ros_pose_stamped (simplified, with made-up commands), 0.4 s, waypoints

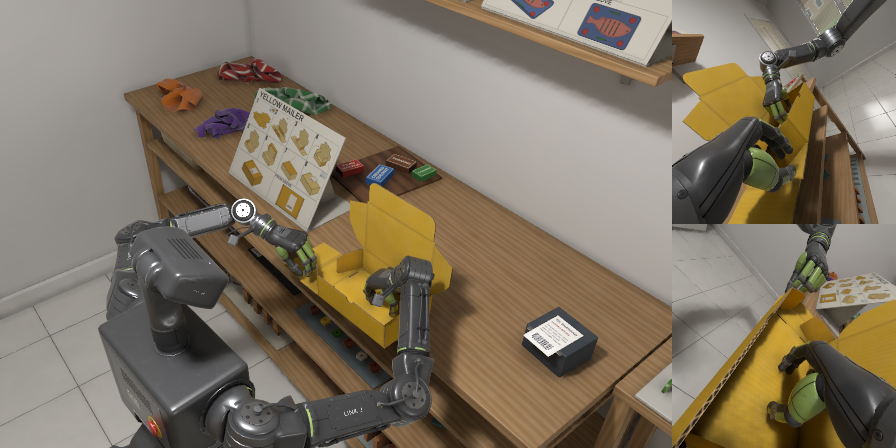R 564 -34 858, 15 1 -99, 1 100 1, 49, tips 15 14 124, 23 76 125, 7 79 125, -10 40 66, -22 39 60. L 487 183 878, 16 -45 -88, -31 82 -48, 15, tips 15 -32 124, 24 -62 125, 7 -62 125, -10 -40 66, -22 -39 59. Base. Camera -303 -823 2022, 53 59 -61, 74 -67 0
right_pose: {position: {x: 0.5643, y: -0.0342, z: 0.8580}, orientation: {x: 0.005, y: 0.997, z: 0.006, w: 0.076}}
right_gripper: {position: 0.0487}
right_thumb: {thumb_x: 0.0151, thumb_y: 0.0138, thumb_z: 0.1241}
right_index: {index_x: 0.0232, index_y: 0.0759, index_z: 0.1248}
right_middle: {middle_x: 0.0068, middle_y: 0.0791, middle_z: 0.1252}
right_ring: {ring_x: -0.0098, ring_y: 0.0399, ring_z: 0.0659}
right_little: {little_x: -0.0217, little_y: 0.0390, little_z: 0.0599}
left_pose: {position: {x: 0.4870, y: 0.1834, z: 0.8781}, orientation: {x: -0.172, y: 0.953, z: -0.244, w: 0.042}}
left_gripper: {position: 0.0152}
left_thumb: {thumb_x: 0.0153, thumb_y: -0.0320, thumb_z: 0.1245}
left_index: {index_x: 0.0237, index_y: -0.0625, index_z: 0.1254}
left_middle: {middle_x: 0.0066, middle_y: -0.0620, middle_z: 0.1250}
left_ring: {ring_x: -0.0097, ring_y: -0.0404, ring_z: 0.0656}
left_little: {little_x: -0.0215, little_y: -0.0391, little_z: 0.0593}
base: {forward: 0.0000, left: 0.0000, turn_left: 0.000}

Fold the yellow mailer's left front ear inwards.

right_pose: {position: {x: 0.5646, y: -0.0352, z: 0.8484}, orientation: {x: 0.000, y: 0.997, z: -0.003, w: 0.073}}
right_gripper: {position: 0.0538}
right_thumb: {thumb_x: 0.0149, thumb_y: 0.0139, thumb_z: 0.1241}
right_index: {index_x: 0.0254, index_y: 0.0866, index_z: 0.1263}
right_middle: {middle_x: 0.0067, middle_y: 0.0787, middle_z: 0.1253}
right_ring: {ring_x: -0.0098, ring_y: 0.0399, ring_z: 0.0655}
right_little: {little_x: -0.0213, little_y: 0.0390, little_z: 0.0590}
left_pose: {position: {x: 0.5277, y: 0.1335, z: 0.8790}, orientation: {x: -0.075, y: 0.966, z: -0.247, w: 0.015}}
left_thumb: {thumb_x: 0.0154, thumb_y: -0.0318, thumb_z: 0.1245}
left_index: {index_x: 0.0237, index_y: -0.0620, index_z: 0.1245}
left_middle: {middle_x: 0.0064, middle_y: -0.0622, middle_z: 0.1258}
left_ring: {ring_x: -0.0098, ring_y: -0.0406, ring_z: 0.0661}
left_little: {little_x: -0.0214, little_y: -0.0395, little_z: 0.0595}
base: {forward: 0.0004, left: 0.0001, turn_left: 0.000}
